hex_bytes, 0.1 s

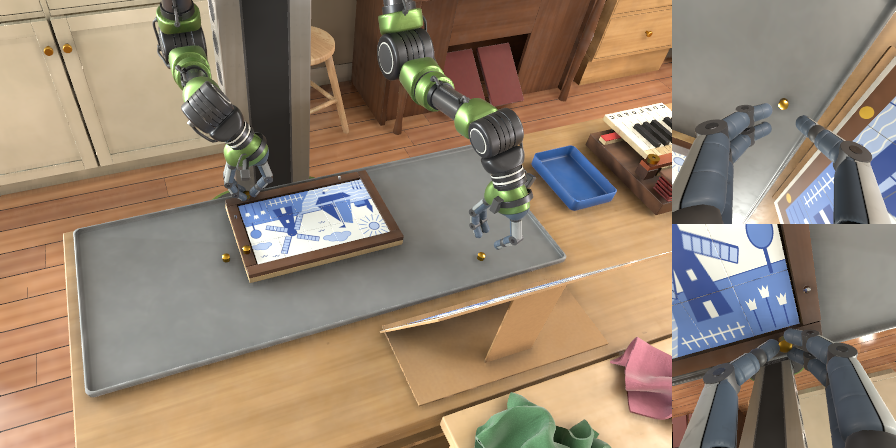R -159 886 909, -6 100 -1, -98 -6 -17, 6, tips 0 -13 144, 12 9 146, -12 10 146. L 353 865 778, -3 100 4, 64 5 -77, 26, tips 0 22 146, 12 -21 147, -12 -21 146. Base. Camera 1704, 3 73 68, 100 -4 0

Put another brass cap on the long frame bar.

7FD7FD811800800800FFF800800800800800800800800800800800800800800800CB7800800800800800800800800800800800800
